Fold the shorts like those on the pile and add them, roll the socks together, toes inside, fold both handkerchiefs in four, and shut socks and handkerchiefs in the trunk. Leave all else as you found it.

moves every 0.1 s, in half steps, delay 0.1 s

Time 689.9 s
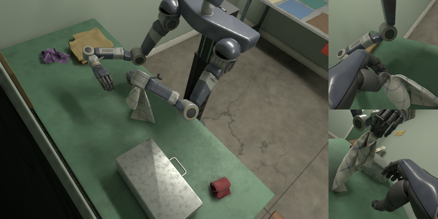C553 R444760479536580452548440436065t515509625i521589626m504588625r487587622l472589609e480751541 L484735465497599513525514404000t515452621i522441626m505443625r487447622l473446609e549733426

R520472496503498503500i500497500e495500514
R513484498t500499500i500501500
R506494500t500505500i500499500m500498500
R503498500500500500500t500501500i500498500m500499500
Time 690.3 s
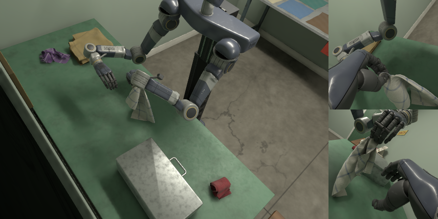C553 R447755478535582454550442435062t515509625i521586626m504585625r487585622l472587609e479752544 L484735465497599513525514404000t515452621i522441626m504443625r487447622l473446609e549733426

Rt500503500i500498500m500499500
Rt500499500i500498500r500499500l500499500
R503494506503506494500t500503500i500500499m500499500e496500510 L504492498500496500500
R502488510505510486500t499500500i500498500r500498500l500498500 L506486497500490500500e508494488
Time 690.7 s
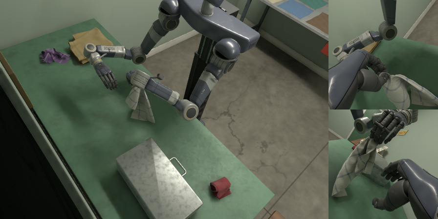C553 R447755478535582454549442435058t515511625i521584626m504584625r487585622l472586609e480752544 L484735465497599513525514404000t515452621i522441626m504443625r487447622l473446609e549733426

R502486513505512483500t500503500i500499500m500499500e502502515 L507484498500488500500e509494487
R502486513505514483500t500500499i500497500m500498500r500497500l500498500 L508484497500488500500
R502488513508514483500t500503500i500498500m500499500 L506482497500488500500
R503486511506514484500t499500500i500497500m500498500r500498500l500499500 L506484497501488501500
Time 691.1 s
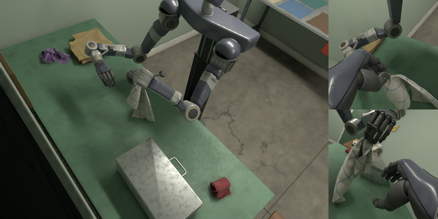C553 R447752481541579454534440428054t515513624i521582625m504582625r488582622l472584609e480753547 L484731464496599513533514407000t515452621i522441626m505443625r487447622l473446609e550732424

R503486511505512483500t500504500 L506484497501488501500
R503488511505512483500t500499500i500499500m500499500r500498500l500498500 L507484495500488500500
R505488510506514484500t501505500i500498500m500499500 L507484495500488500500
R505488510506514484500t500499500i500499500r500498500l500498500 L506486497500488500500
